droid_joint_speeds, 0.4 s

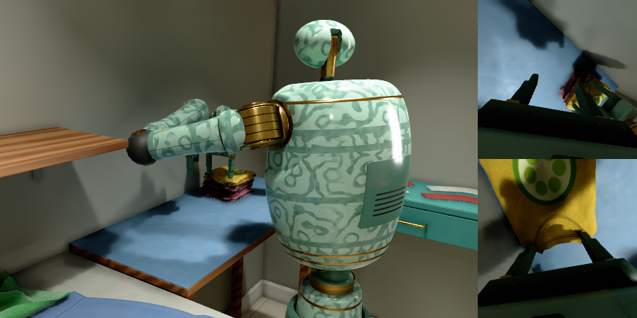R joints 86 2 -81 58 110 -109 -21, 570 -4 101, 1 0 -100, -93 -36 -1, 86. L joints 77 41 -67 110 99 -104 -39, 524 144 163, 30 -18 -94, 64 -69 34, 70. Torso joints 301. Base. Camera -727 926 566, 76 -60 -25, -61 -79 4

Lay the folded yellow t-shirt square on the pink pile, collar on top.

[-0.03, -0.01, 0.00, -0.02, -0.04, 0.03, -0.03, 0.22, 0.00, 0.00, 0.00, 0.00, 0.00, 0.00, 0.00, 0.37, 0.000, 0.000, 0.000, 0.000]
